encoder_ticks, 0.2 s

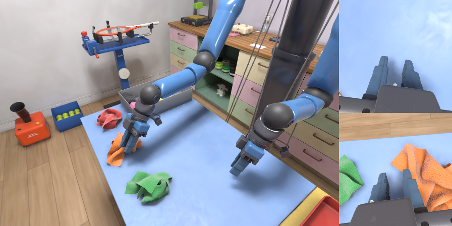R joints -11 30 64 -4 -57 6, 734 -100 72, 60 6 -80, 11 -99 0, 24. L joints 3 -9 117 8 -85 -61, 466 203 66, 41 -11 -91, -80 -52 -30, 26. Torso joints 702. Base. Camera 850 402 607, -42 -66 -62, -83 56 -3
1922,2385,2775,2007,1403,2116,24,2077,1951,3382,2134,1083,1349,26,702,0,0,2048

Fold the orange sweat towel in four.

1929,2417,2670,2016,1516,2101,24,2076,1951,3381,2134,1083,1349,26,702,0,0,2048
